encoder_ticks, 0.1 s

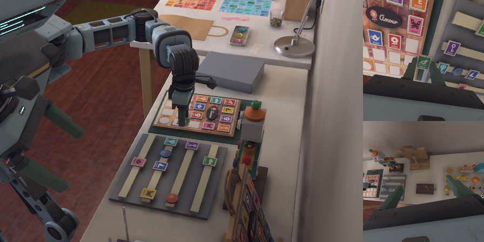R joints -15 142 75 75 118 -73 10, 610 -209 452, 54 36 -76, 50 -87 -5, 110. L joints 105 71 -74 110 88 -95 57, 458 392 67, -1 0 -100, 32 -95 0, 33. Torso joints 385. Base. Camera 1055 -569 951, -42 66 -62, 85 53 -1
1881,3659,2899,2904,3396,1221,2156,110,3243,2860,1205,3302,3044,971,2692,33,385,0,0,2048

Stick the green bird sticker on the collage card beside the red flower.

1880,3659,2899,2904,3396,1221,2156,110,3232,2871,1210,3241,3030,978,2623,27,386,0,0,2048
